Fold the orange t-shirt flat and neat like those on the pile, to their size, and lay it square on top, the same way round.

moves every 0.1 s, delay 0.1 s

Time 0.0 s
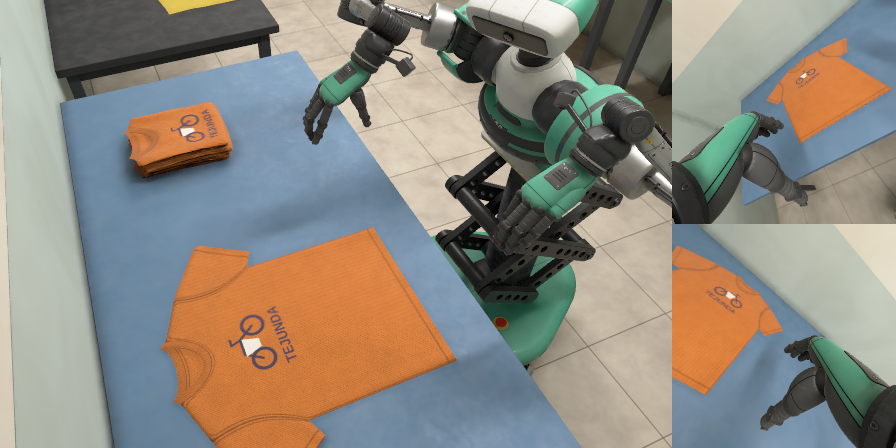C548 R504681482500600500409500458096t515488623i521606624m504606625r487607622l472604602e517660574 L581676410500600500591500542096t515512623i521394624m504394625r487393622l472396602e666682407

hold
B500504500
B500513500
L501500499 B500525500
B500537500
B500547500
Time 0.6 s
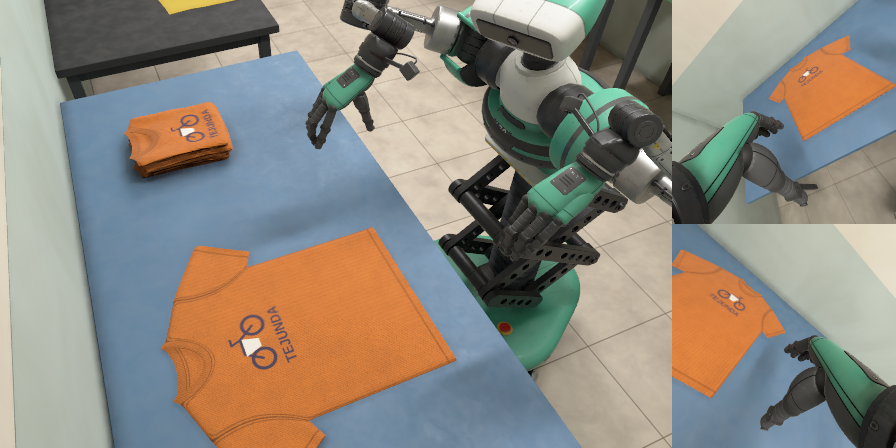C548 R507681477500600499409500458096t515488623i521606624m504606625r487607622l472604602e519660569 L583676404500600500591500542096t515512623i521394624m504394625r487393622l472396602e668682402

R502499497 B500553500
B500554500
B500552500
B500547500
B500540500
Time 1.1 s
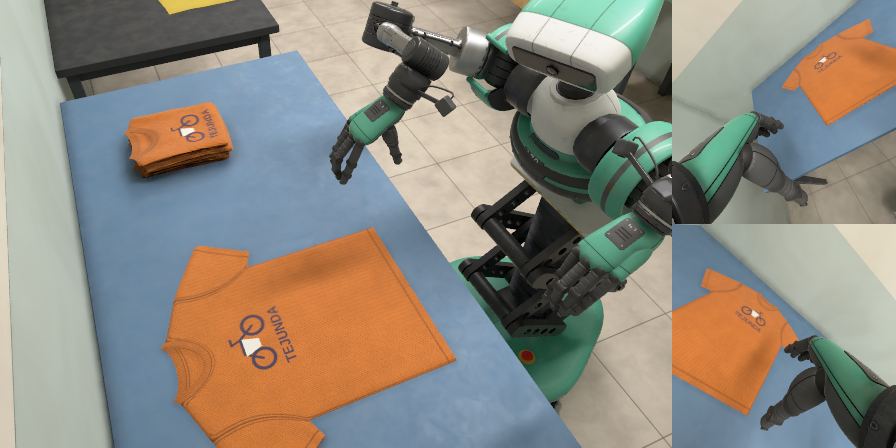C548 R519681450500600500409500458096t515488623i521606624m504606625r487607622l472604602e530660545 L595677378500600500591500542096t515512623i521394624m504394625r487393622l472396602e680682378

B500529500
B500517500
hold
hold
hold
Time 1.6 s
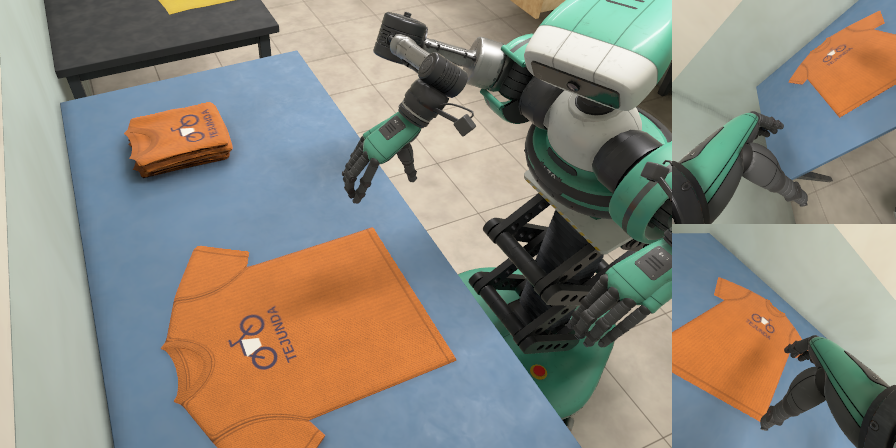C548 R523681441500600500409500458096t515488623i521606624m504606625r487607622l472604602e536660532 L600677368500600501591500542096t515512623i521394624m504394625r487393622l472396602e685682365

hold
hold
hold
hold
hold
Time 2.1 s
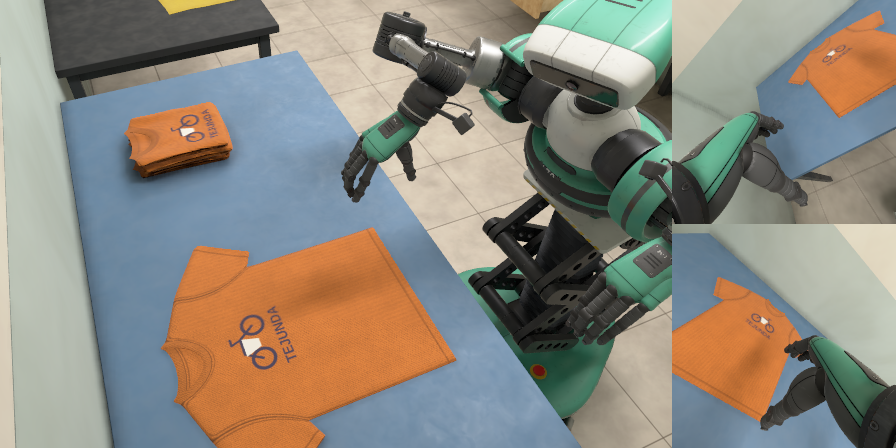C548 R523681441500600500409500458096t515488623i521606624m504606625r487607622l472604602e535660533 L600677369500600500591500542096t515512623i521394624m504394625r487393622l472396602e685682366

hold
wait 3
L500500500
L500501498501499500500
L500502497501498501500
L499503496501498501500
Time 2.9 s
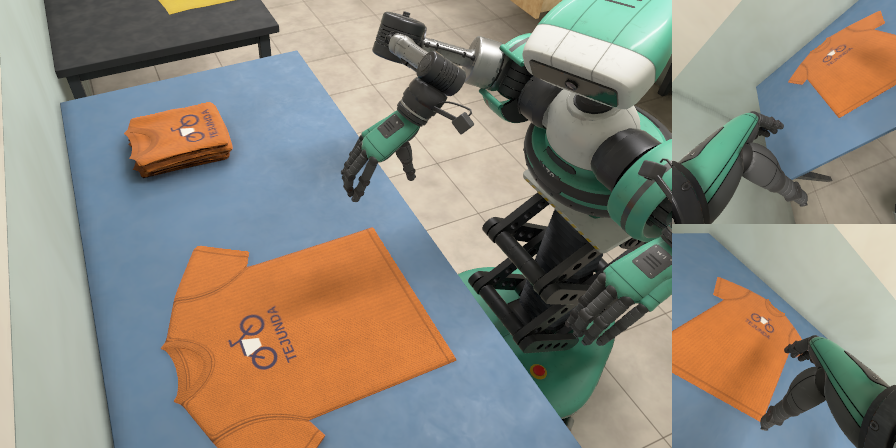C548 R523681441500600500409500458096t515488623i521606624m504606625r487607622l472604602e535660533 L599677368500600501590499543096t515512623i521394624m504394625r487393622l472396602e685682366

L499504495502498501500
L499505494503497501500
L498506494503497501500
L497507493503497501500
L497508493503497501500
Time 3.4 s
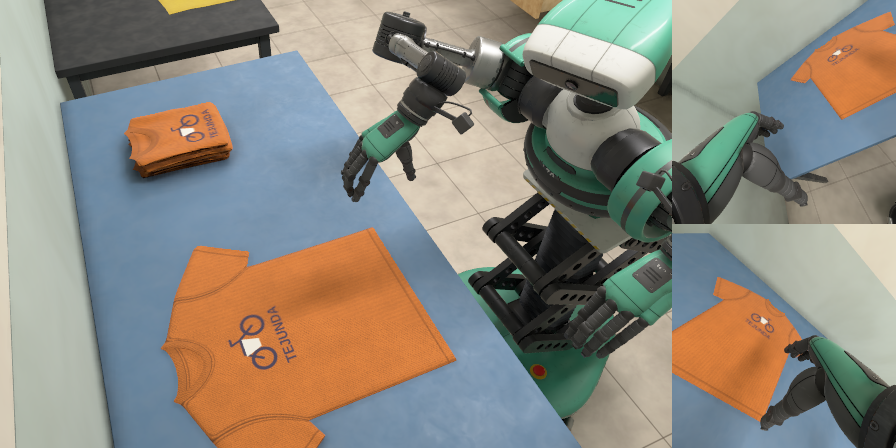C548 R523681441500600500409500458096t515488623i521606624m504606625r487607622l472604602e535660533 L598680366498600505588499547096t515512623i521394624m504394625r487393622l472396602e686683367

L496509493504497502500
L494510494504497502500
L493511494504497502500
L491512495504497502500
L489511496505498502500
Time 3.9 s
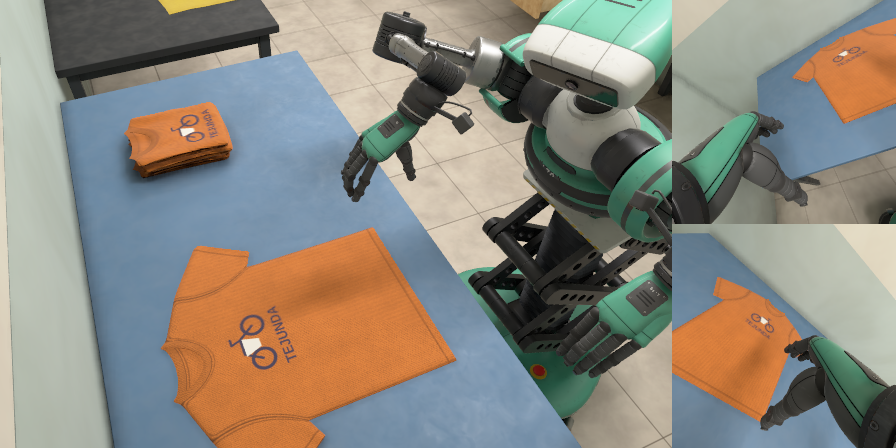C548 R523681441500600500409500458096t515488623i521606624m504606625r487607622l472604602e535660533 L595685362495599512586498552096t515512623i521394624m504394625r487393622l472396602e688685367

L487512498505498502500
L485512500504499502500
Re499500500 L483513502504500501500e462544487
L480512504504500501500e451554485
L473510508504502501500e448550485
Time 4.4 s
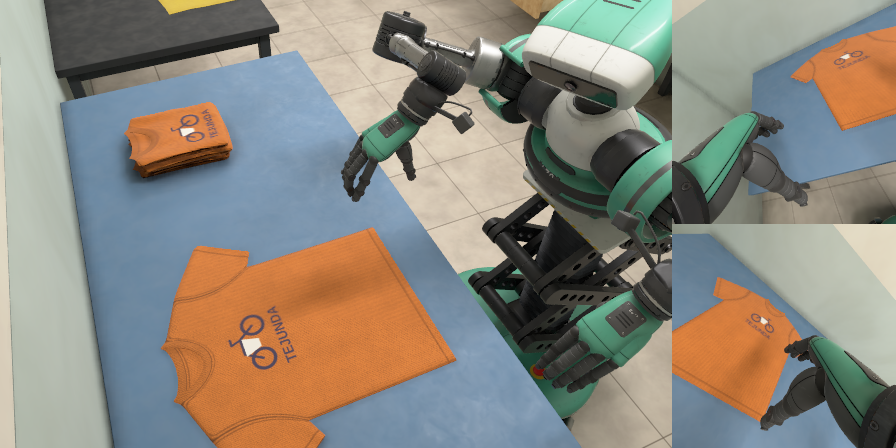C548 R523681441500600500409500458096t515488623i521606624m504606625r487607622l472604602e535659533 L590692361492598520584496554096t515512623i521394624m504394625r487393622l472396602e687687367

L461510516504504501500e444538484
L452516523503506500500e442531484
L447514526501507500500e443521485
L448510528499508500500e449510487
L456507527498507500500e457503491
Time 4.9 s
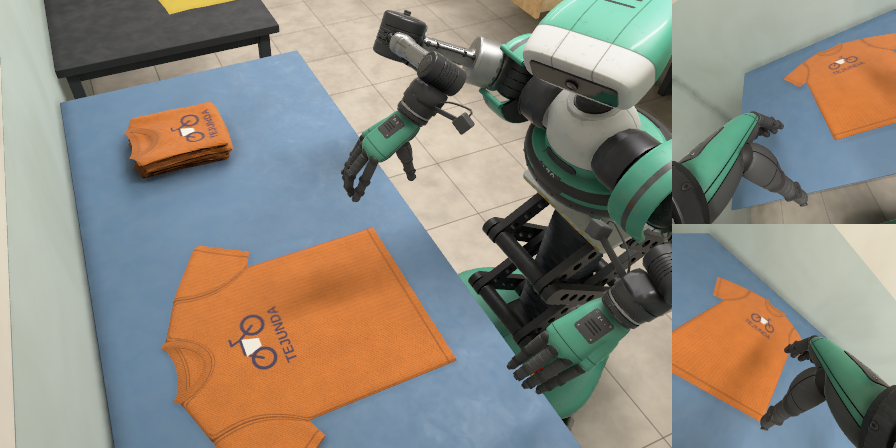C548 R523681441500600500409500458096t515488623i521606624m504606625r487607622l472604602e536659533 L577696366492596525586494551096t515512623i521394624m504394625r487393622l472396602e673700363

L467504522498505500500e468499494
L475503518498504500500e476496496
L478504517497504500500e478495497
L478502516496503500500e481492497
L480502515495503499500e482490497
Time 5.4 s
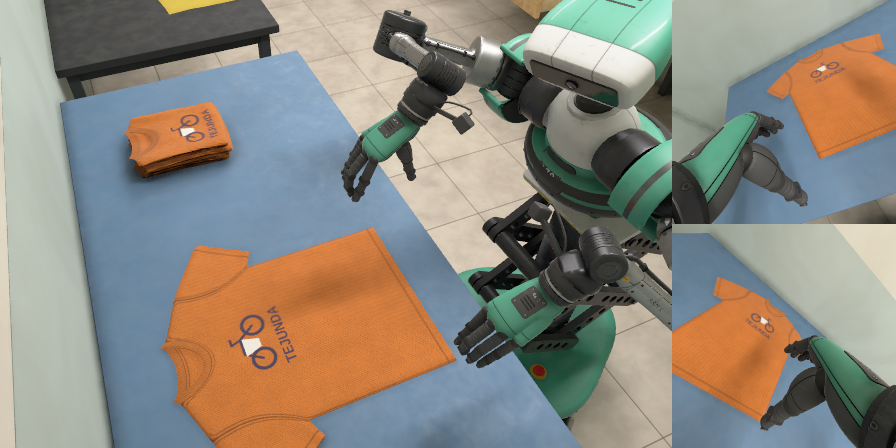C548 R523681441500600500409500458096t515488623i521606624m504606625r487607622l472604602e536659533 L563699376495598521590495544096t515512623i521394624m504394625r487393622l472396602e655699360

L483501514495503499500e484489497
L485500512495502499500e485488498
L486500511495502499500e486488498
L488500509494502500500e488488499
L490501508494502500500e489489500
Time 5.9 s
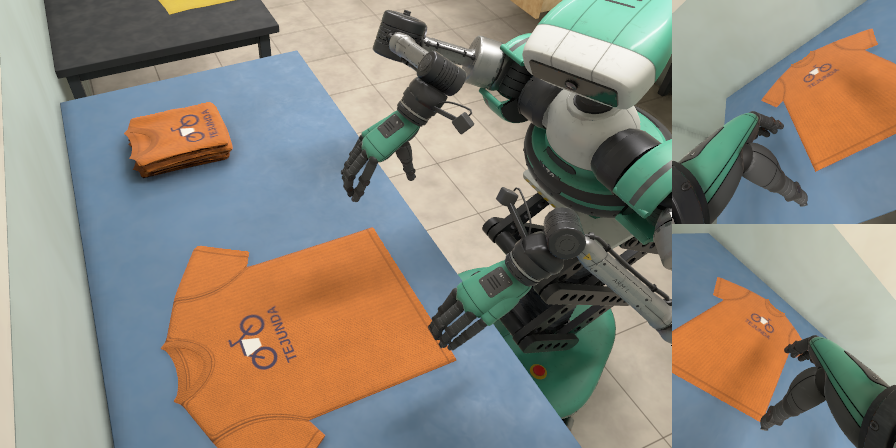C548 R523681441500600500409500458096t515488623i521606624m504606625r487607622l472604602e536659533 L554699383498599512592497540096t515512623i521394624m504394625r487393622l472396602e646693359

L491499506495501500500e491489500
L493499505496501499500e492489500
L494500504496500499500e493491500
L495500503497500500500e496492500
L497500502497500500500e497494500
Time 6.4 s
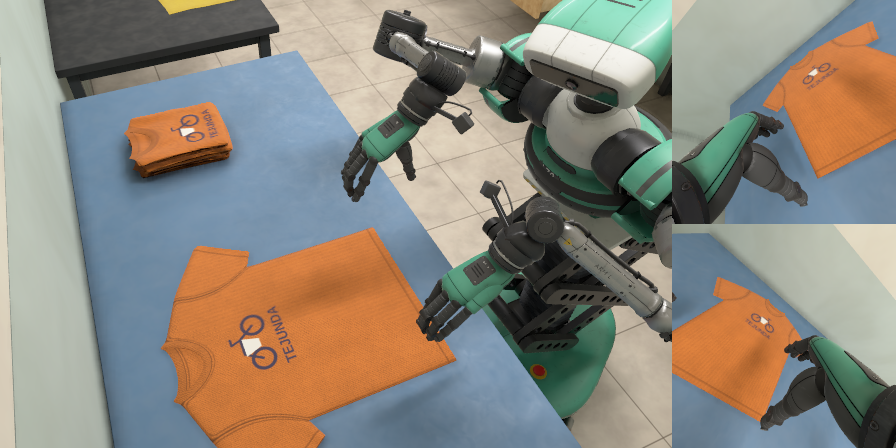C548 R523681441500600500409500458096t515488623i521606624m504606625r487607622l472604602e536659533 L549700386500600503593499538096t515512623i521394624m504394625r487393622l472396602e641688359

Le498496500
L499499500
hold
hold
hold
R499504504t500503501i500497501m500497500r500497500l500498501 L501503501t500497501i500503501m500503500r500503500l500502501
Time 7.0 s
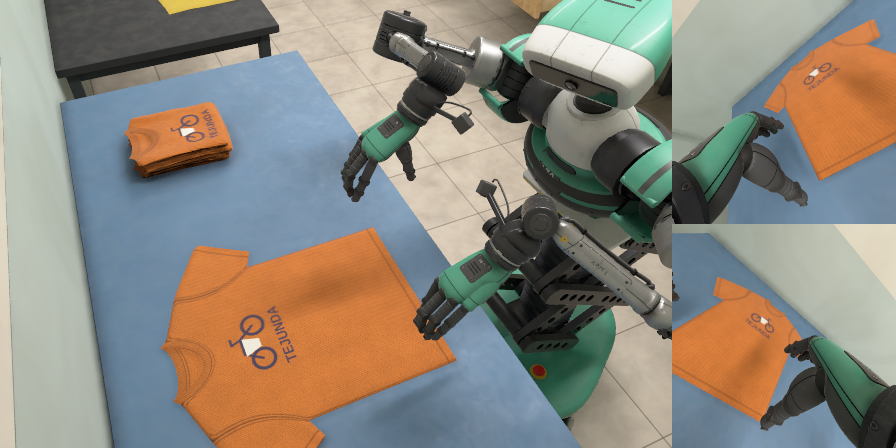C548 R523681441500600500409500458096t515488623i521606624m504606625r487607622l472604602e536659533 L548700386500600500593500538096t515512623i521394624m504394625r487393622l472396602e640686358

R498509507500501500500t500508501i500492501m500491500r500491500l500494503 L500506501t500492501i500508501m500509500r500509500l500506503
R497513510t500512501i500489501m500488500r500488500l500492504 L500509500t500488501i500511501m500512500r500512500l500508504
R495515512500501500500t500511500i500488500m500488500r500488500 L500510500t500488500i500512500m500512500r500512500
R495518514500502500500t500511500i500489500m500488500r500488500l501495502 L500513500t500489500i500511500m500512500r500512500l500505502
R495521515t500512500i500489500m500488500r500488500l501493503 L500514500t500488500i500511500m500512500r500512500l501507503
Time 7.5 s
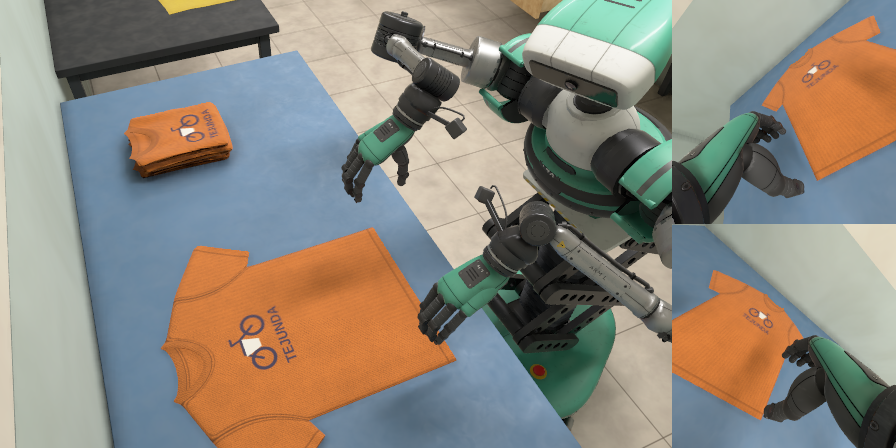C548 R522686445500600500409500459079t515500624i521593626m504594625r488594622l472597606e535662537 L548703386500600500593500538079t515500624i521407626m504406625r488406622l472403606e642687358

R495525516500502500500t500513500i500489500m500488500r500488500l500488503 L500516500499501500500t500487500i500511500m500512500r500512500l501512503
R495527515t500504500i500499500m500499500r500495500l500490502 L500517500t500496500i500501500m500501500r500505500
R495528514501501500500t501517498i500492499m500496499r500496500l500491500 L500518500t501483498i500508499m500504499r500504500l500509500
R496529512501501500500t500502500i500496500m500496500r500497500l500499500 L500518500t500498500i500504500m500504500r500503500l500501500
R497530511t500502500l500497500 L500519500t500499500l500503500
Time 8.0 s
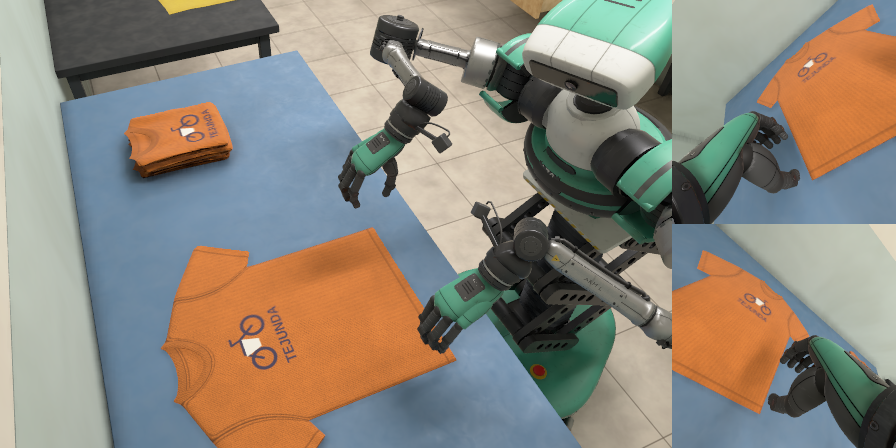C548 R519699453500600500408500461052t515515624i521581625m504582625r488580622l473583609e535668546 L548712386500600500593500537051t515484624i521419625m504418625r488419622l473417610e644690358

R498531509t500506500i500496500m500498500 L500519500t500495500i500504500m500502500
R499531507t500499500i500499500m500499500 L500518500t500501500i500501500m500501500
R499530505 L500517500
R499528504 L500516500
R499526503i500501500 L500515500i500499500
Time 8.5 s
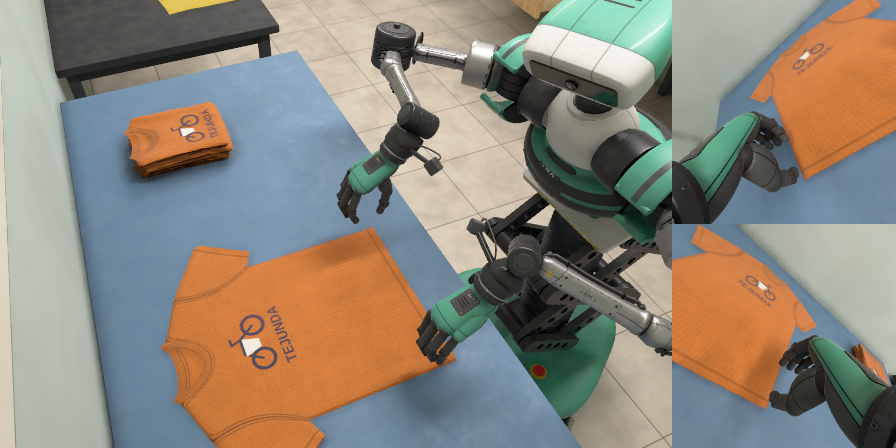C548 R518717457500600500408500462043t515518624i521576625m504577625r488578622l473580609e535676552 L547723386500600500593500537043t515482624i521424625m504423625r488422622l473420610e646692358

R500524502 L500513500
R501521501 L500512500
R500517501 L500510500
R500513501 L500507500
R500507501 L500504500
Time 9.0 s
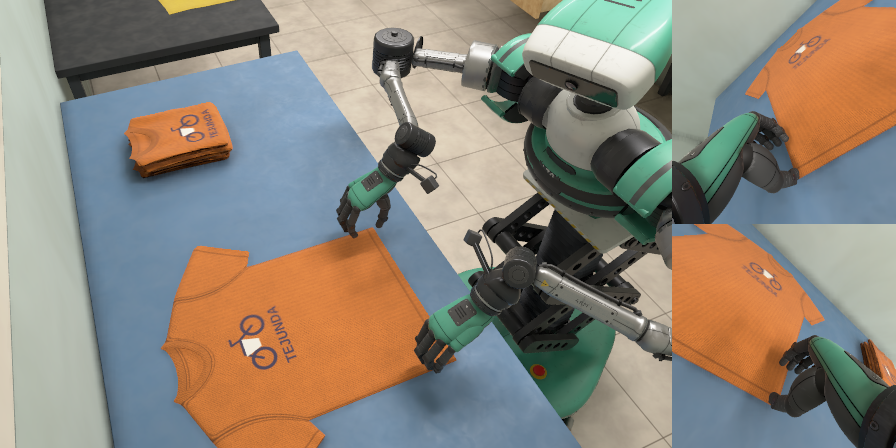C548 R518728458500600500408500462045t515517624i521577625m504577625r488578622l473580609e535681553 L547729386500600500593500537045t515483624i521423625m504423625r488422622l473420610e647694359

hold
hold
hold
R500502500 L500501501
R499505500 L500504501e499498500
R499507501 L499507501e499499500
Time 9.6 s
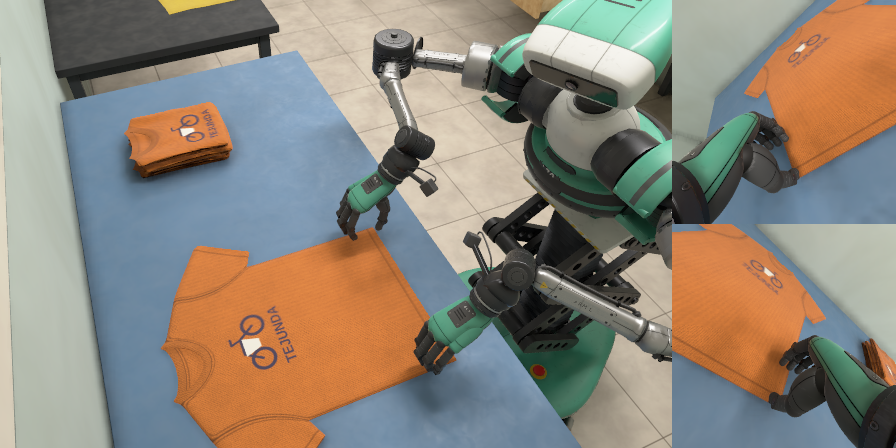C548 R518730458500600500408500462045t515517624i521577625m504577625r488578622l473580609e535682553 L547730386500600500593500537045t515483624i521423625m504423625r488422622l473420610e647695359

R498508501 L498508501e499501500
R498509501 L498509502
R498509501 L499509502
R499507501 L499507502
R499505501 L499505501
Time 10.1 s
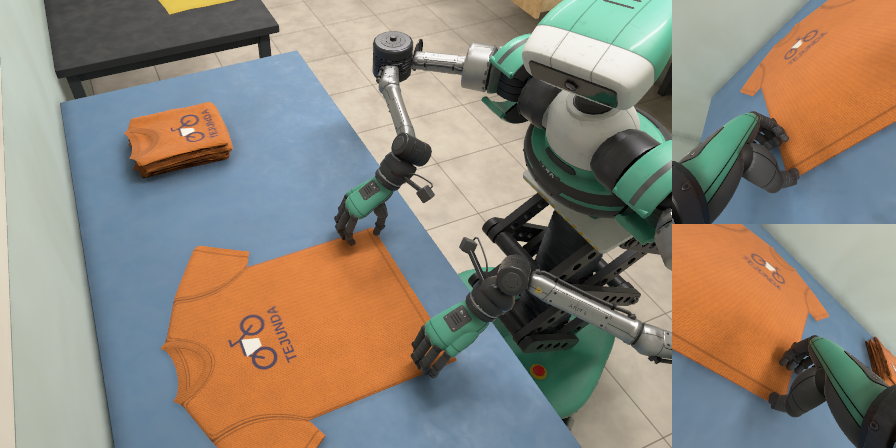C548 R517735458500600500408500462045t515517624i521577625m504577625r488578622l473580609e535684554 L546735387500600500593500537045t515483624i521423625m504423625r488422622l473420610e647695359

hold
R500501500 L500501500
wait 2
R500501500 L500501500
R500502500
R500503500 L500502500
R500504500 L500503500t500501500
hold
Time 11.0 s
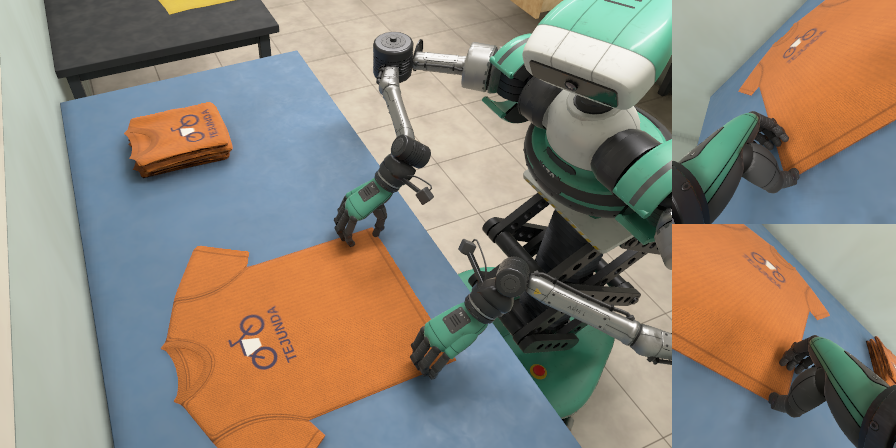C548 R516736458500600500408500462045t515517624i521576625m504577625r488578622l473580609e535684554 L546736387500600500593500537045t515483624i521423625m504423625r488422622l473420610e647696359

Ri500501500
Rt499500501 Lt500501501
hold
Rt500502500i500498500m500498500r500497500l500499500 Lt500498500i500503500m500503500r500503500l500501500
R500503500t500506500i500495500m500495500r500495500l500496500 Lt500495500i500505500m500505500r500505500l500503500
R500502500r500495500 Li500505500m500505500r500505500
Ri500495500m500495500r500495500l500496500 Li500505500m500505500r500505500l500503500
Rt500505500i500496500m500495500r500495500l500496500 Lt500495500i500505500m500505500r500505500l500503500
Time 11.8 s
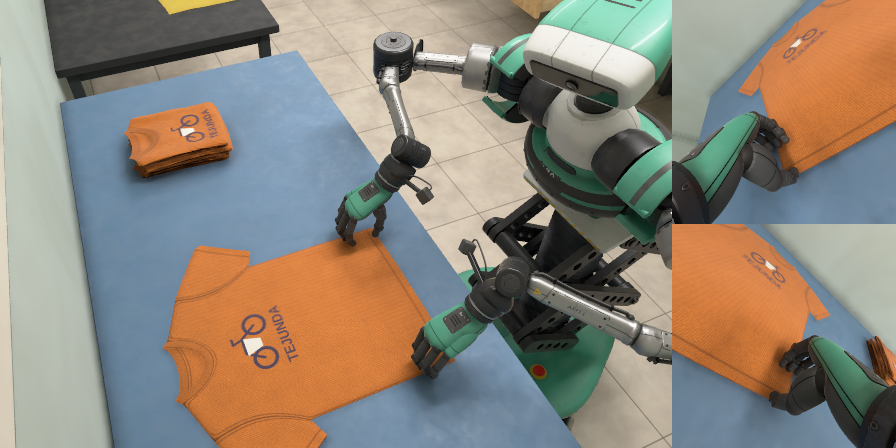C548 R516736458500600500407500462040t515519625i521574625m504574625r488574622l472577609e535684554 L546736387500600500593500537040t515481624i521426625m504426625r488426622l473422610e647696359

Rt500505500i500495500m500495500r500495500l500496500 Li500505500m500505500r500505500l500503500
Rt500506499i500495500m500495500r500495500l500496500 Lt500495500i500505500m500505500r500505500l500503500
Rt500506499i500495500m500495500r500495500l500495500 Lt501495500i500505500m500505500r500505500l500504500
Rt500505500i500495500m500495500r500495500l500495500 Lt501494500i500505500m500505500r500505500l500504500
Rt500504500i500495500m500495500r500495500l500495500 Lt501494500i500506500m500505500r500505500l500504500
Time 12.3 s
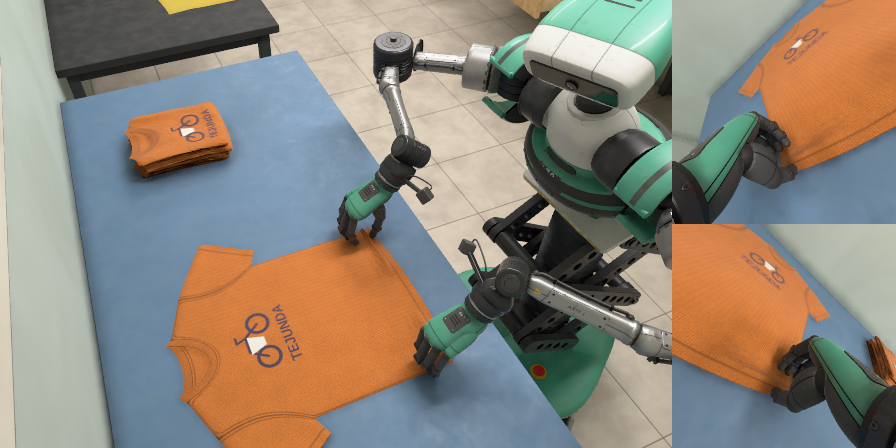C548 R516736458500600500408500462025t515526624i521566625m504566625r488565622l472570609e535684554 L546736387500600500593500537027t514476625i521434626m504435625r488434622l473428610e647696359

Rt500504500i500495500m500495500r500495500l500494500 Lt500494500i500506500m500505500r500505500l500505500
Rt500505500i500495500m500495500r500495500l500494500 Lt500494500i500506500m500505500r500505500l500505500
Ri500495500m500495500r500494500l500494500 Lt500494500i500506500m500505500r500505500l500505500
Rt500505500i500495500m500495500r500494500l500494500 Lt500494500i500507500m500505500r500505500l500506500
Rt500505500i500494500m500495500r500494500l500494500 Lt500494500i500507500m500505500r500505500l500506500
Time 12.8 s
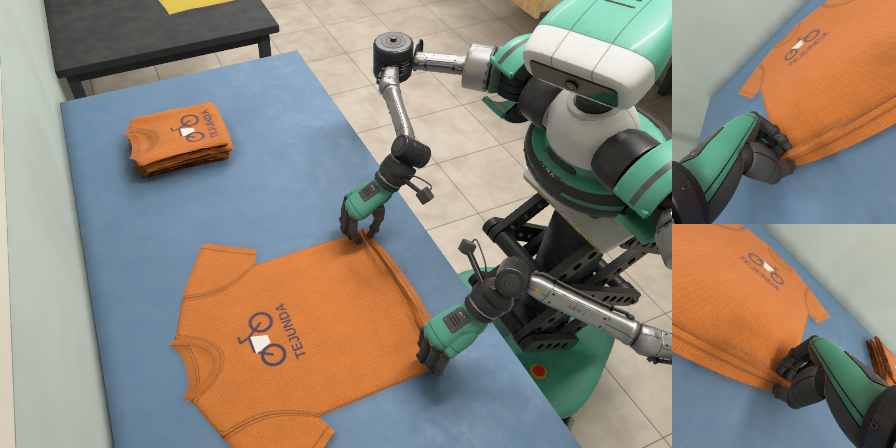C548 R516736458500600500408500462012t515531625i521559626m504559626r488557622l472561610e535684554 L546736387500600500593500537011t515468625i521442626m504442625r488442622l473435610e647696359

Rt500506500i500494500m500494500r500494500l501494500 Lt500493500i500508499m500505500r500505500l500506500
Rt500507500i500494500m500494500r500494500l501494500 Lt500492499i500508498m500506500r500506500l500506500
Rt500508499i500493499m500494499l500494500 Lm500506499r500506500l500506500
Rt500503499i500493498m500493499 Li499504499m500502499l500507500
Rt502521493i499489496m500494497 Lt502477492i498512495m500506496l500507499
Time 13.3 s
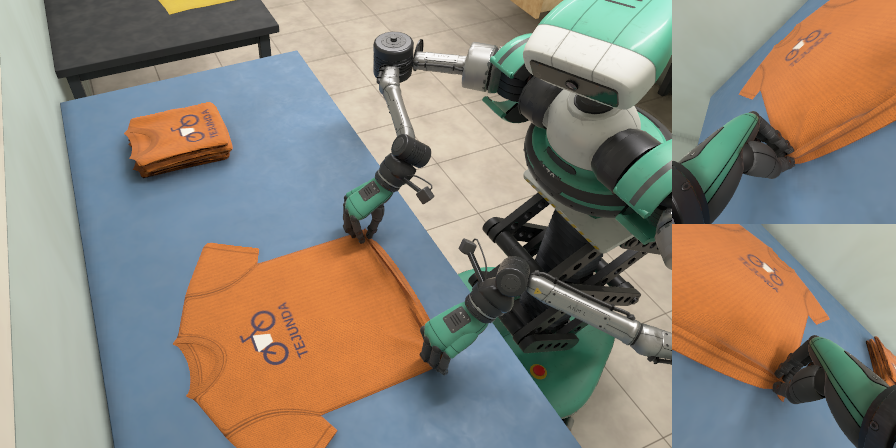C548 R516735458500600500408500462003t515534626i521552626m504552626r488548622l472552610e535684554 L546736387500600500593501537001t515464626i522449626m504449627r488451622l472445610e647696359

Rt504537484i498482492m501490495 Lt504462482i497520491m501510494
Rt507548473i497477487m501488492 Lt507453473i497526487m501513493
hold
hold
Ri497475487
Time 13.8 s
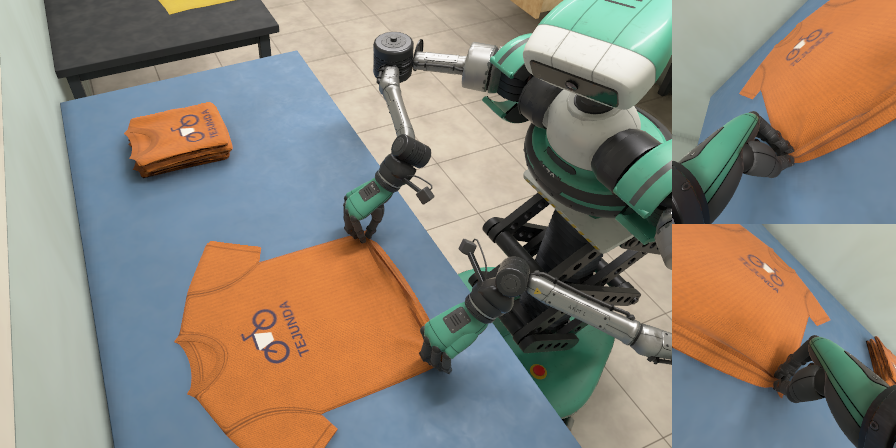C548 R516735458500600500408500462000t515537625i521551626m507551626r488547622l472549610e535684554 L546736387500600500593500537000t515462625i522449626m506448626r488453622l472451609e647696359

hold
Li496527486
hold
hold
hold
Lm499514492
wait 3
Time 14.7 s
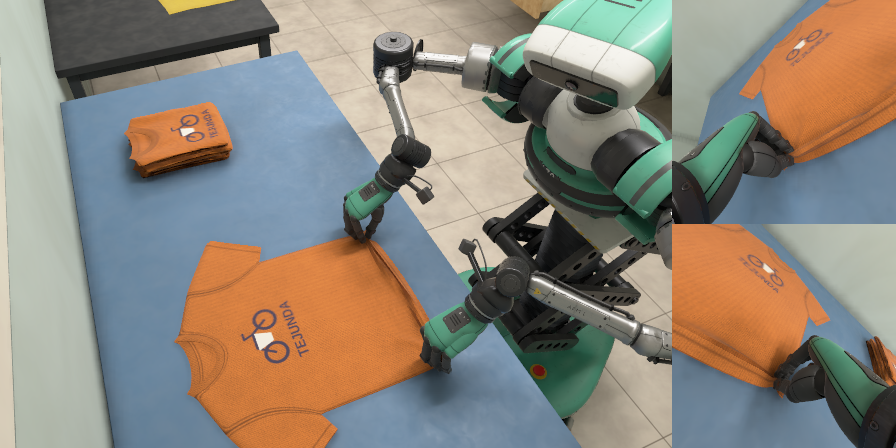C548 R516735458500600500408500462000t516537625i521551626m508551626r488547622l472549610e535684554 L546736387499600500593501537000t515462625i522448626m503449626r488453622l472451609e647696359

hold
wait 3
Lm502511494
R500501500 L499501500
R500497500 L499497500
R499492500 L499492500
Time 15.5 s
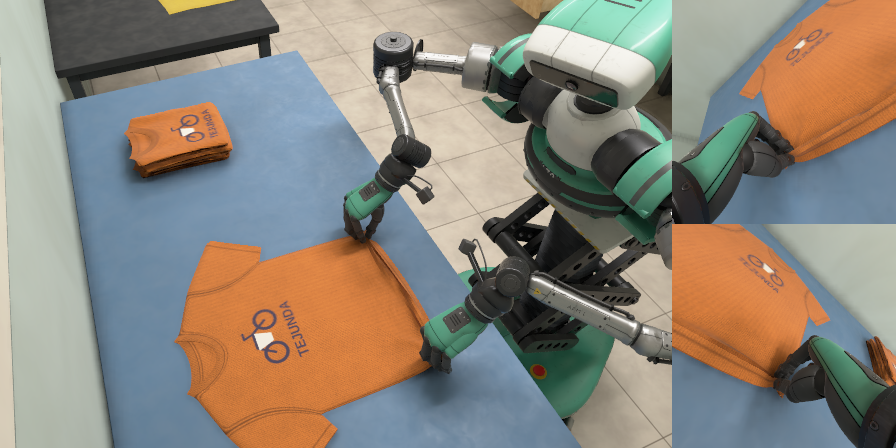C548 R517735458500600500408500462000t516537625i521551626m508551626r488547622l472549610e535684554 L546736387500600500593500537000t516461625i522448626m506450625r488453622l472451609e647696359

R499486500 L499486500
R500482500499501501500 L500483500499500501500
R501480500 L500480499
R500478500499500502500 L499478499500500501500
R500476500 L499476500500500501500
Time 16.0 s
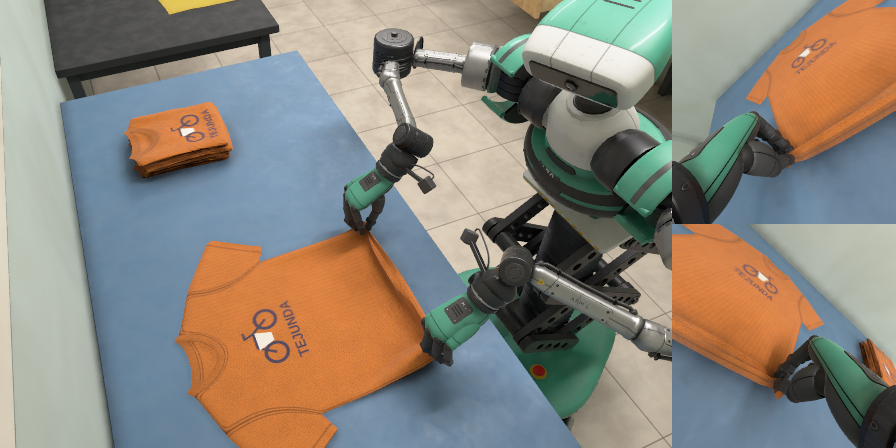C548 R516727458499600499407499463000t516538625i521551626m508551626r488547622l472549610e535682554 L546728387499600499593502537000t516461625i522447626m507450625r488453622l472451609e646694359

R500474500500500502500 L499474500499500502500
R501472500499500502500 L500472500499500502500
R501471500499500502500 L501471500499500503500
R500471500499500502500 L501470501499500503500
R500470501499500503500 L500470501499500503500e497489499
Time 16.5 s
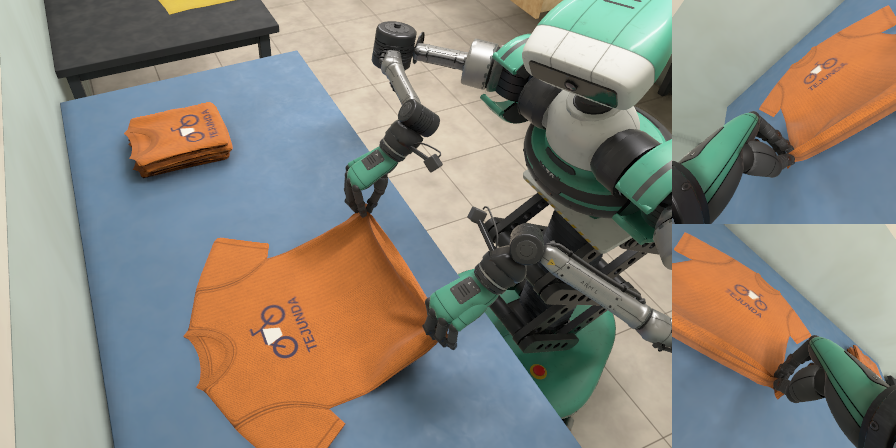C548 R516713458495600498407494463000t516538625i521551626m508551626r488547622l472549610e536677554 L545713387495600498593506537000t516461625i522447626m507450625r488453622l472451609e644691358

R501469501499500504500 L500469501498500503500
R501469502499500504500e502487502 L501469502498500503500
R501470502498500504500e503486502 L501470503499500504500
R500472503498500504500 L501471503499500504500
R501473503498500504500 L501473502498500504500
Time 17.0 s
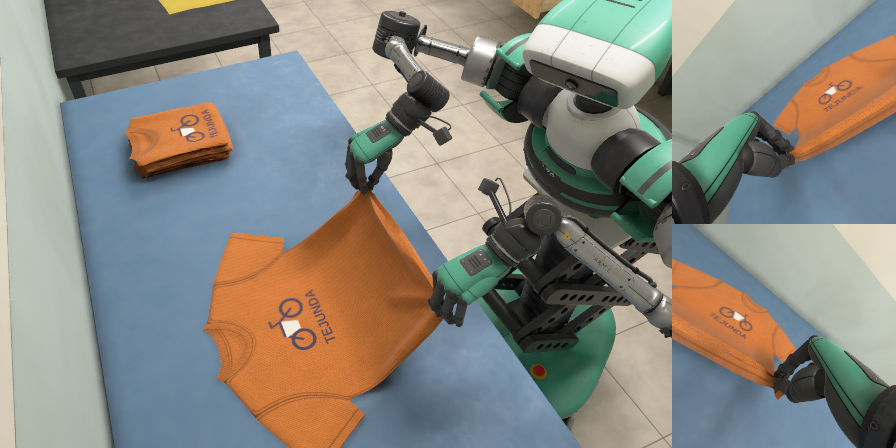C548 R516697459488599495408487463000t516538625i521551626m508551626r488547622l472549610e537670554 L545697387488599495592513537000t516461625i522447626m507450625r488453622l472451609e642686358

R501475503498500504500 L501475502498500504500
R501476502499500504500 L501476502498500504500
R501478502499500504500 L501478503498500504500
R501481502498500503500 L501481503499500504500
R501484503498500503500 L501484503499500503500
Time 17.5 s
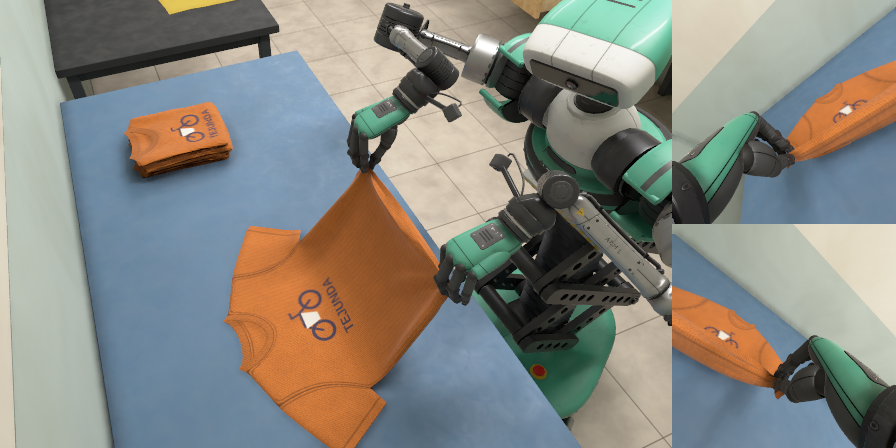C548 R516685460481598493409479463000t516538625i521551626m508551626r488547622l472549610e538666555 L546685388481598492591521536000t516461625i522447626m507450625r488453622l472451609e640683359

R501486502t506544474 L500486502499500502500
R501490501500500502500 L500490501499500502500
R500495501 L501495500
hold
hold
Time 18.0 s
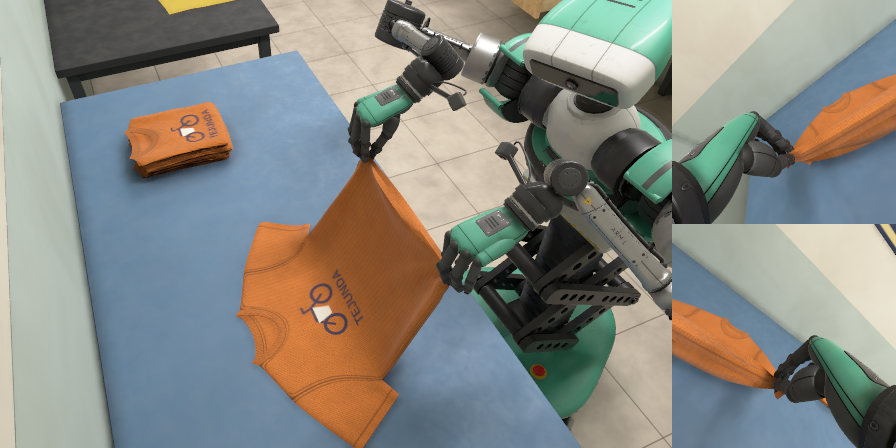C548 R516680461477597491410476464000t516538625i521551626m508551626r488547622l472549610e538664556 L546680389478597491590524536000t516461625i522447626m507450625r488453622l472451609e639682359

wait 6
R501495501499500501500 L500495501500500501500
R501491501499500502500 L501491502499500502500
R501487503499500503500 L501487503499500503500
R501485503499500503500 L501485504499500503500
R502483504498500503500 L502482504498500503500
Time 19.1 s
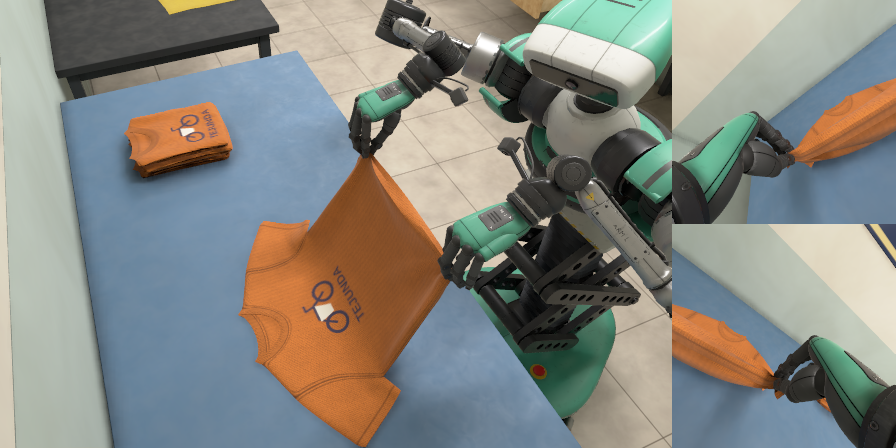C548 R516677461476597491410474464000t516538625i521551626m508551626r488547622l472549610e539663556 L546678390476597490590526536000t516461625i522447626m507450625r488453622l472451609e638681359

R502481505498500503500 L502481505498500504500
R503479506498500504500 L503480506498500504500
R503478507498500505500 L503478507498500505500
R504476508498500505500 L504476508498500505500
R504475508498500505500 L504475508498500505500
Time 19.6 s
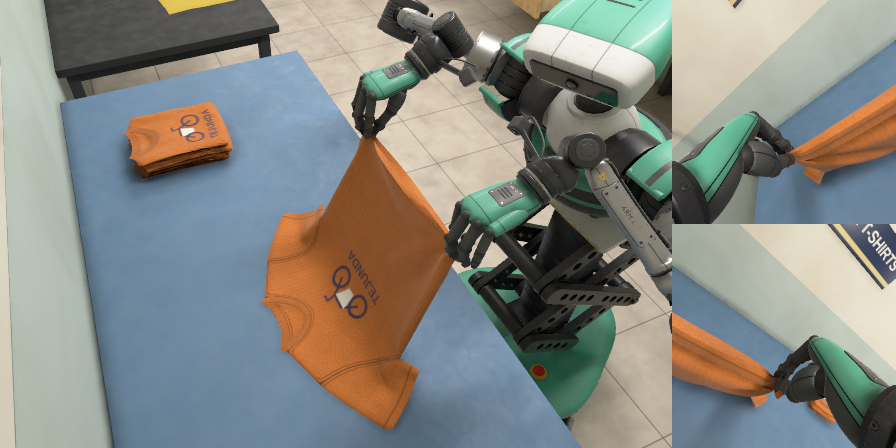C548 R517666464469594487413466465000t516538625i521551626m508551626r488547622l472549610e540660558 L547667392469594487587534535000t516461625i522447626m507450625r488453622l472451609e636678359

R505475509498500506500 L505475509498500505500e497489501
R505474510498500506500 L505474510498500506500
R506474511498500506500 L506474511497500506500
R506474511497500506500 L506474511497500507500
R506475512497500507500 L506474512497500507500
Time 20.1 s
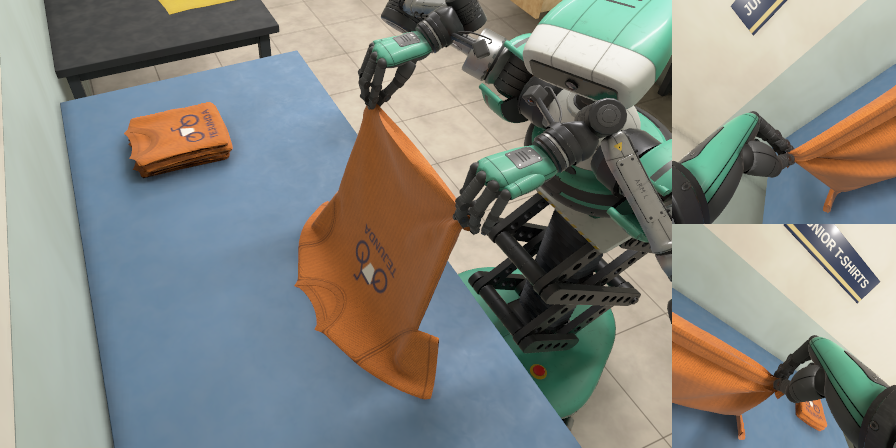C548 R519654468460590484416457466000t516538625i521551626m508551626r488547622l472549610e543657561 L548654396460590484584543534000t516461625i522447626m507450625r488453622l472451609e633673361

R507474512497500507500e508493510 L507474512497500506500
R508475513498500506500 L508475513497500506500
R509476514498500506500 L508477514498500507500
R509477514497500506500 L508478514498500506500
R509479514497500506500 L509479514497500506500
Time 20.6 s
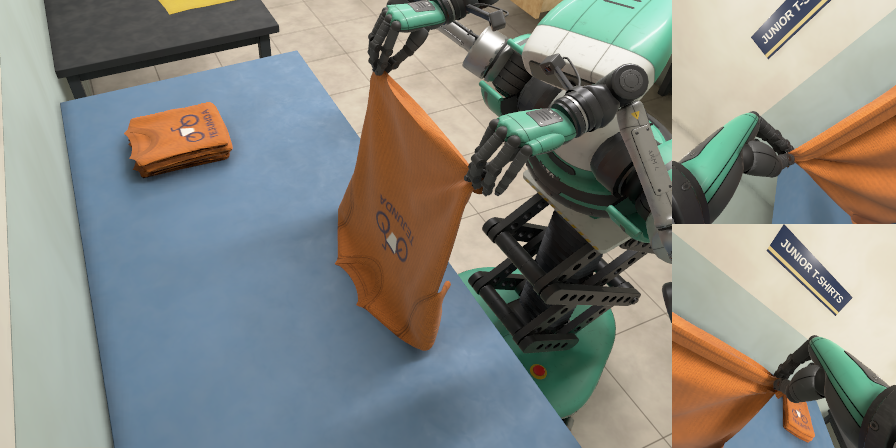C548 R523640475449583480423445469000t516538625i521551626m508552626r488547622l472549610e546654565 L552640403449583479577555531000t516461625i522447626m507450626r488453622l472451609e629667363

R508481514498500506500 L509480514497500506500e496487504
R509482514498500506500 L509482514498500505500e497487505
R509483513498500505500 L508483513498500505500e498488504
R508486512498500504500 L508485512498500505500
R507486510498500504500 L507487511498500504500
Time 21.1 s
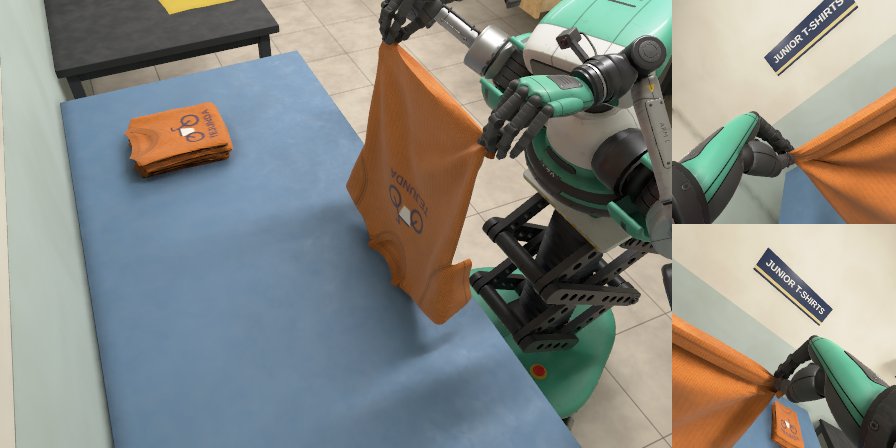C548 R527630482440577476429436471000t516538625i521551626m508552626r488547622l472549610e550653570 L556630410441577475571564529000t516461625i522447626m507450625r488453622l472451609e626661365

R506488510499500504500 L506489510499500503500
R506491509499500503500 L505490508499501503500
R505493507499500502500 L505492506499500503500e504493501
R503495503 L503496504e505494500
hold
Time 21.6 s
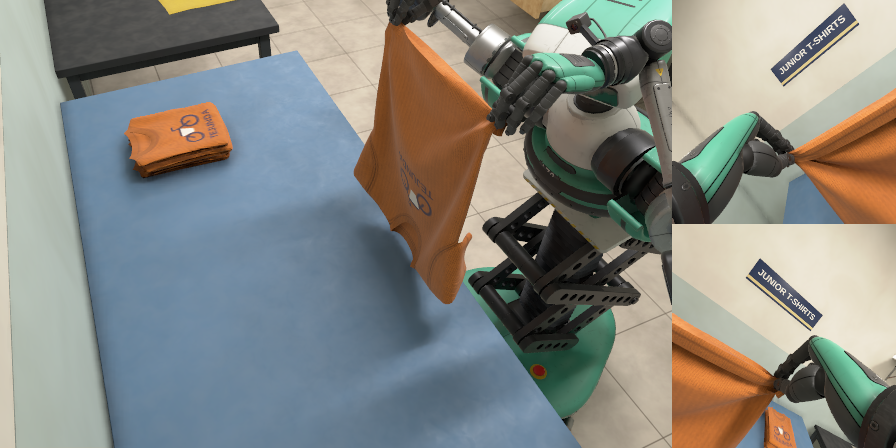C548 R530624487436572474433431473000t516538625i521551626m508552626r488547622l472549610e552653573 L559624415436572474567569527000t516461625i522447626m507450625r488453622l472451609e625656367

L500499500
hold
hold
hold
hold
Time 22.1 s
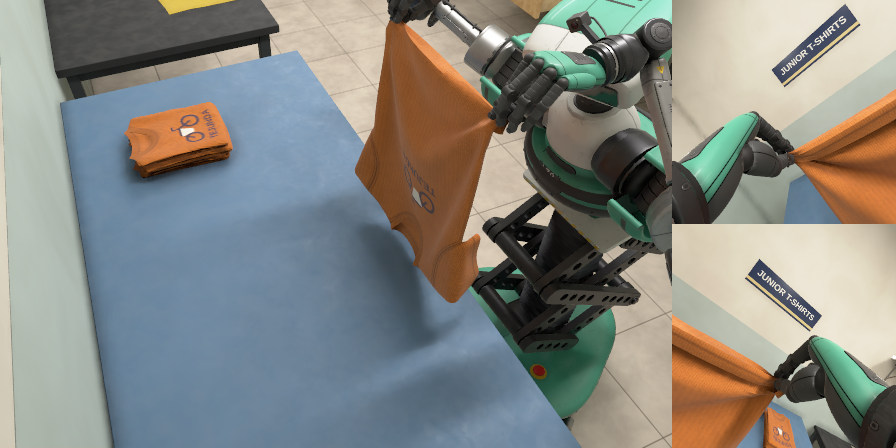C548 R530624487436572474433431473000t516538625i521551626m508552626r488547622l472549610e552653573 L559624415436572473567569527000t516461625i522447626m507450625r488453622l472451609e626656367

hold
hold
hold
hold
hold
